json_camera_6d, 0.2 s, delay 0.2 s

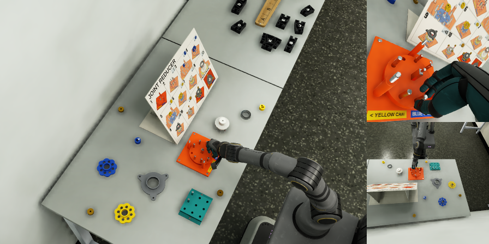R 120 132 1727, -4 50 86, -47 -77 43, 15, tips 13 26 104, 18 53 106, 3 53 105. Base. Camera 1598, 4 -50 -86
{"arm": {"position": [0.120, 0.132, 1.727], "rotation": [-0.884, 0.384, -0.269, -0.466, -0.773, 0.430], "gripper": 0.015, "thumb": [0.013, 0.026, 0.104], "index": [0.018, 0.053, 0.106], "middle": [0.003, 0.053, 0.105]}, "base": [0.000, 0.000, 0.000]}

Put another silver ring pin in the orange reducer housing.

{"arm": {"position": [0.116, 0.120, 1.682], "rotation": [-0.871, 0.404, -0.281, -0.490, -0.763, 0.421], "gripper": 0.014, "thumb": [0.013, 0.026, 0.104], "index": [0.018, 0.053, 0.106], "middle": [0.004, 0.053, 0.105]}, "base": [0.000, 0.000, 0.000]}
